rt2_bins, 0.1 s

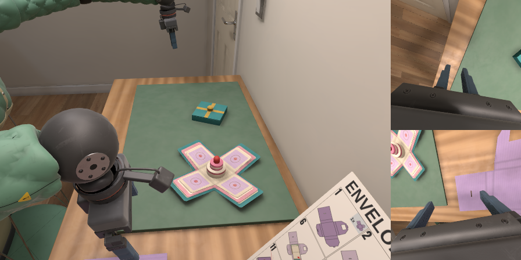R 591 -570 180, 15 17 -97, -4 -98 -17, 110. L 800 325 185, 13 0 -99, 0 -100 0, 27. Base. Camera 641 -875 586, 17 79 -59, 98 -21 0

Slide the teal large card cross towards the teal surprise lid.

0 132 133 124 129 127 133 0 128 128 128 128 128 128 192 128 128 128
